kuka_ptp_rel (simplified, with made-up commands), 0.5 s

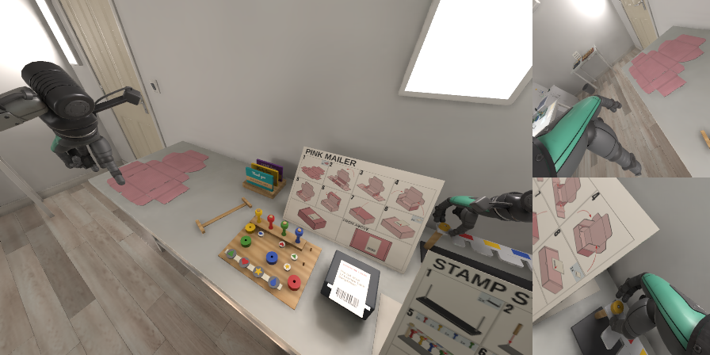R joints 78 74 -86 79 89 -40 -2, 561 -468 129, 1 1 -100, 99 10 1, 35, tips 15 22 124, 24 72 125, 6 72 125, -10 40 66, -21 39 60. L joints 111 85 -91 116 60 -106 88, 427 452 327, 1 0 -100, -42 -91 -1, 96, tips 15 12 123, 24 -106 124, 6 -107 125, -10 -40 66, -21 -39 59. Torso joints 299. Base. Head 9 31. Camera 120 13 572, 80 13 -58, 15 -99 -1

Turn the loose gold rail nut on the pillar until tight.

R: PTP_REL {A1 -0.05, A2 -0.11, A3 0.00, A4 -0.15, A5 0.04, A6 0.05, A7 -0.06}
R: GRIP(22.1)
R: SET_thumb({thumb_x -0.1, thumb_y 5.9, thumb_z 0.0})
R: SET_index({index_x 0.0, index_y -7.4, index_z 0.0})
R: SET_middle({middle_x 0.0, middle_y -7.5, middle_z 0.0})
